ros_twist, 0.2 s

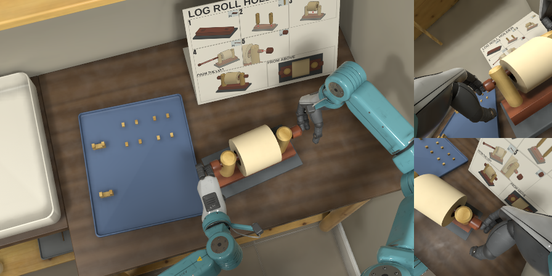R 451 -382 137, -54 23 -81, 83 -5 -56, 46, tips 15 16 125, 20 76 125, 4 77 126. L 460 -104 105, 48 -22 -85, -87 4 -50, 46, tips 16 -16 124, 19 -77 125, 4 -77 125. Base. Camera 163 67 1370, 30 -16 -94, -46 -89 0

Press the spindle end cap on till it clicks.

right_twist: {linear: {x: -0.001, y: 0.008, z: -0.002}, angular: {x: 0.00, y: 0.00, z: 0.00}}
right_gripper: {position: 0.046}
right_thumb: {thumb_x: 0.000, thumb_y: 0.000, thumb_z: 0.000}
right_index: {index_x: 0.002, index_y: 0.006, index_z: 0.004}
right_middle: {middle_x: 0.000, middle_y: 0.000, middle_z: 0.000}
left_twist: {linear: {x: -0.001, y: -0.010, z: -0.001}, angular: {x: 0.00, y: 0.00, z: 0.00}}
left_gripper: {position: 0.047}
left_thumb: {thumb_x: 0.000, thumb_y: 0.000, thumb_z: 0.000}
left_index: {index_x: 0.000, index_y: 0.000, index_z: 0.000}
left_middle: {middle_x: 0.000, middle_y: 0.000, middle_z: 0.000}
cmd_vel: {linear: {x: 0.000, y: 0.000}, angular: {z: 0.00}}
